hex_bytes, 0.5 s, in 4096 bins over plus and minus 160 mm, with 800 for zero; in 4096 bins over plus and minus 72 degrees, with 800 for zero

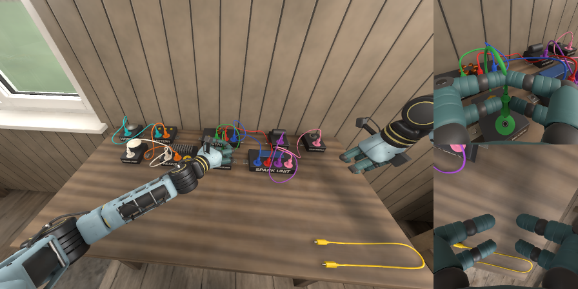R 410 383 314, -5 98 17, 96 1 26, 22, tips 19 -19 109, 19 19 109, -19 19 109, -19 -20 109. L 33 416 454, 58 14 80, 81 1 -58, 0, tips 19 4 106, 19 -5 106, -19 -11 107, -19 11 107. Base. Camera 527, 0 68 74, 100 0 0

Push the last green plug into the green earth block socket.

800800800800800800CEB8008008008008008008008008008008008007D87FC812800800800FFF800800800800800800800800800800800800800800800
